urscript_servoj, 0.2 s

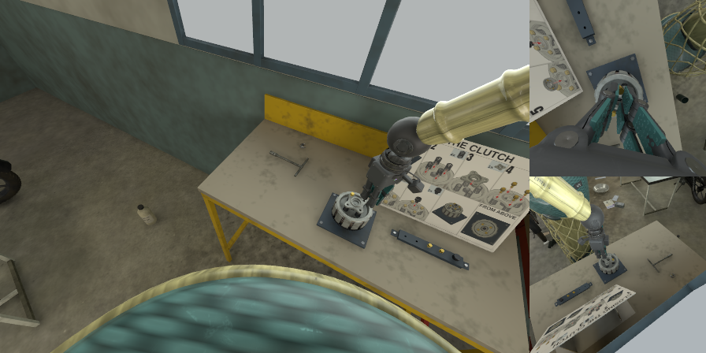R joints 145 29 14 132 -67 -35 26, 547 -243 173, 1 -1 -100, -53 85 -1, 9. Torso joints 735. Base. Camera 125 11 728, 63 10 -77, 15 -99 0
servoj([2.5314, 0.5010, 0.2486, 2.2985, -1.1696, -0.6123, 0.4546])
rq_move(234)
set_torso([0.735])
set_base([0.000, 0.000, 0.0000])

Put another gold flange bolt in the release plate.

servoj([2.4986, 0.4706, 0.2778, 2.2914, -1.1700, -0.5894, 0.4553])
rq_move(238)
set_base([0.000, 0.000, 0.0004])
